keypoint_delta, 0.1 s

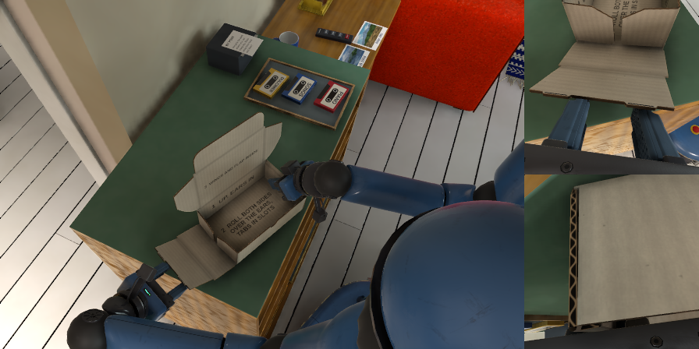R 36 879 516, -47 77 43, -73 -6 -68, 13. L -181 851 268, 45 63 63, 70 20 -69, 45. Base. Camera 903, 0 85 52, 100 0 0

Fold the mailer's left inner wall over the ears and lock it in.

R498508495495493502513497520 L514477518475525490495504499
